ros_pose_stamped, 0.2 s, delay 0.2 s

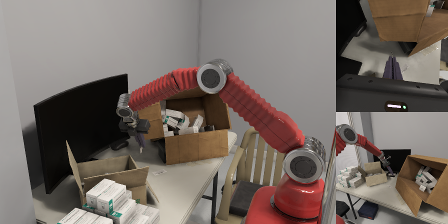R 716 -155 869, 3 -52 -85, -99 -14 4, 2. Camera 47 1011 1490, 39 -86 -32, -91 -42 0
pose: {position: {x: 0.7160, y: -0.1554, z: 0.8686}, orientation: {x: 0.729, y: -0.629, z: 0.189, w: 0.193}}
gripper: {position: 0.0016}

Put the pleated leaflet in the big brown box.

pose: {position: {x: 0.6392, y: -0.1916, z: 0.9289}, orientation: {x: 0.706, y: -0.638, z: 0.211, w: 0.223}}
gripper: {position: 0.0002}
